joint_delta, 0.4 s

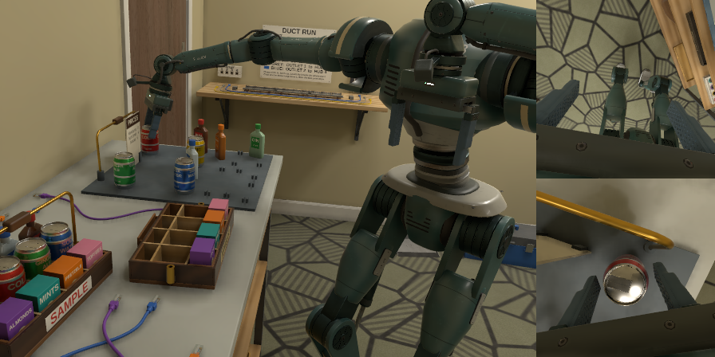R joints 57 87 -76 45 -70 62 -30, 332 -769 901, 24 -8 -97, -28 -96 1, 67. L joints 107 46 -84 128 -70 96 -96, 321 145 1092, 0 0 -100, 0 -100 0, 110. Torso joints 416. Base. Camera 1029 528 1304, -64 -68 -35, -75 66 6

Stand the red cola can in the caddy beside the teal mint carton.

R500500500500500500500491
